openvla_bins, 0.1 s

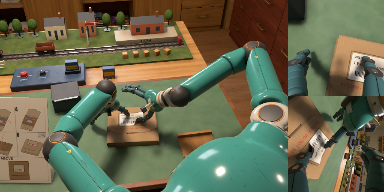R -37 33 1216, -68 14 72, -43 -87 -24, 126, tips 0 -73 145, 12 72 146, -12 72 147. L -144 86 1265, -5 46 89, 98 -16 14, 126, tips 0 77 145, 12 -74 147, -12 -74 147. Base. Camera 920, 0 -76 -65

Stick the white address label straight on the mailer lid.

127 128 130 120 129 125 255 128 128 128 128 128 128 128 128 128 128 128 128 128 128 128 240 128 128 128 128 128 128 128 128 128 128 128 128
